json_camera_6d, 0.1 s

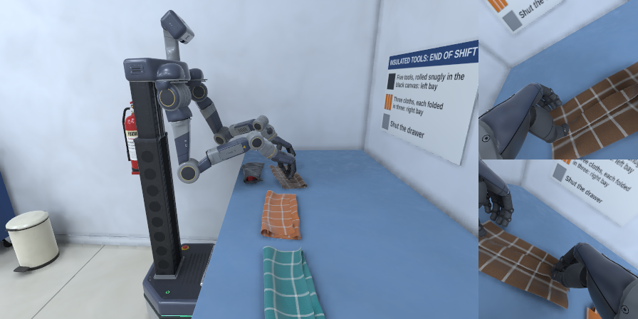R 220 65 1149, 22 87 45, 97 -24 -1, 0, tips 16 43 125, 23 50 126, 3 49 127, -12 47 122, -27 49 110. L 241 10 1324, 8 99 15, -100 9 -4, 40, tips 15 -20 124, 21 -74 125, 4 -74 126, -13 -75 122, -27 -77 110. Base. Camera 1282, -4 -95 -30
{"right": {"position": [0.220, 0.065, 1.149], "rotation": [-0.100, -0.438, 0.894, 0.970, -0.242, -0.010], "gripper": 0.000, "thumb": [0.016, 0.043, 0.125], "index": [0.023, 0.050, 0.126], "middle": [0.003, 0.049, 0.127], "ring": [-0.012, 0.047, 0.122], "little": [-0.027, 0.049, 0.110]}, "left": {"position": [0.241, 0.010, 1.324], "rotation": [0.049, 0.147, -0.988, -0.996, 0.086, -0.037], "gripper": 0.040, "thumb": [0.015, -0.020, 0.124], "index": [0.021, -0.074, 0.125], "middle": [0.004, -0.074, 0.126], "ring": [-0.013, -0.075, 0.122], "little": [-0.027, -0.077, 0.110]}, "base": [0.000, 0.000, 0.000]}

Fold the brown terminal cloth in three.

{"right": {"position": [0.213, 0.069, 1.149], "rotation": [-0.115, -0.431, 0.895, 0.942, -0.334, -0.040], "gripper": 0.000, "thumb": [0.017, 0.059, 0.119], "index": [0.020, 0.040, 0.122], "middle": [0.004, 0.043, 0.123], "ring": [-0.012, 0.048, 0.122], "little": [-0.028, 0.050, 0.110]}, "left": {"position": [0.241, 0.010, 1.324], "rotation": [0.049, 0.147, -0.988, -0.996, 0.087, -0.037], "gripper": 0.040, "thumb": [0.015, -0.019, 0.124], "index": [0.021, -0.074, 0.125], "middle": [0.004, -0.074, 0.126], "ring": [-0.012, -0.074, 0.122], "little": [-0.027, -0.077, 0.110]}, "base": [0.000, 0.000, 0.000]}
